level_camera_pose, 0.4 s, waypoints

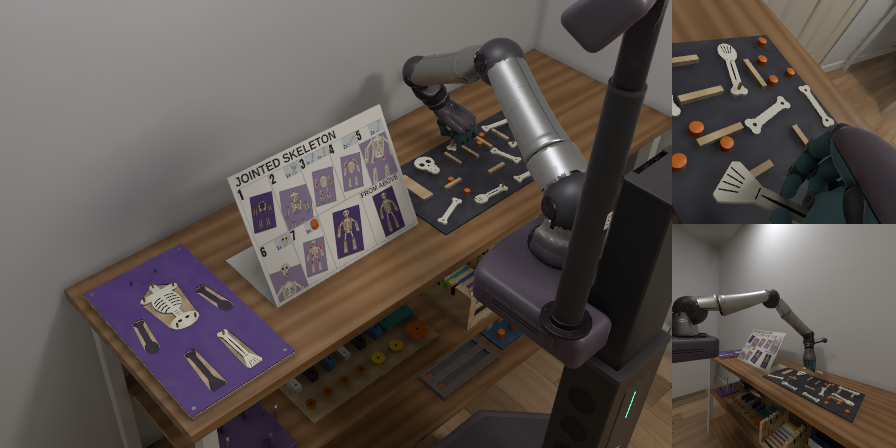R 312 1305 1795, 0 99 16, 95 5 -32, 2, tips 18 33 107, 18 58 108, 7 43 67, -10 41 60, -21 41 54. Base. Camera 1364, 0 66 75, 100 0 0
R578826699500599516595505468002t500500500i500500500m500500500r500500500l500500500 B500500500

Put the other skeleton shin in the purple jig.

R575818679495599516600505501000t500505497i501494497m500500496r500500497l500500498
